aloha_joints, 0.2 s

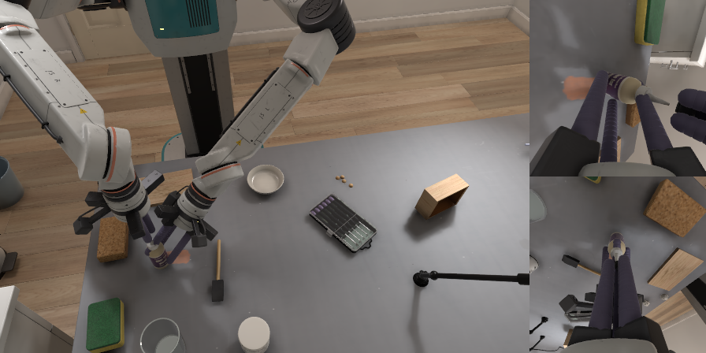R joints 114 16 48 66 104 83 -154, 737 -123 131, 0 0 -100, -26 -97 0, 9. L joints 96 17 59 77 -50 -20 68, 734 -113 47, 31 -66 -69, 29 -62 73, 44. Torso joints 656. Camera 1164 67 787, -63 9 -77, 17 99 -2
[1.680, 0.290, 1.025, 1.352, -0.870, -0.355, 1.189, 0.38, 1.983, 0.271, 0.830, 1.151, 1.807, 1.454, -2.689, 0.08, 0.656]

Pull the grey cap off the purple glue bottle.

[1.687, 0.286, 1.015, 1.354, -0.868, -0.360, 1.198, 0.35, 2.006, 0.268, 0.835, 1.142, 1.808, 1.491, -2.711, 0.00, 0.656]
